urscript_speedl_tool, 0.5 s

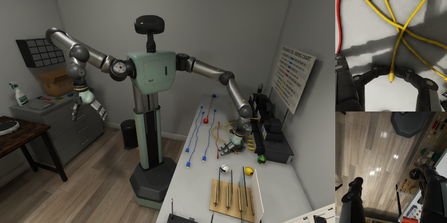R -406 397 709, 0 100 0, 100 0 9, 126, tips 0 -75 145, 23 74 147, 0 74 147, -23 74 147. L 442 763 841, -4 100 1, 99 4 14, 7, tips 0 15 129, 23 -100 132, 0 -9 131, -23 -102 129. Base. Camera 764, -1 46 89, 100 2 0

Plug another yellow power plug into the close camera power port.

speedl(in_tool([0.000, 0.000, 0.000, 0.00, 0.00, 0.00]), a=5) # right
rq_move(0) # right
set_thumb([0.000, 0.000, 0.000]) # right
set_index([0.000, 0.000, 0.000]) # right
set_middle([0.000, 0.000, 0.000]) # right
set_ring([0.000, 0.000, 0.000]) # right
speedl(in_tool([0.000, 0.000, -0.010, 0.00, 0.00, 0.00]), a=5) # left
rq_move(255) # left
set_thumb([0.000, -0.045, -0.030]) # left
set_index([0.000, 0.025, 0.021]) # left
set_middle([0.000, 0.064, -0.054]) # left
set_ring([0.000, 0.024, 0.020]) # left
set_base([0.000, 0.000, 0.000])
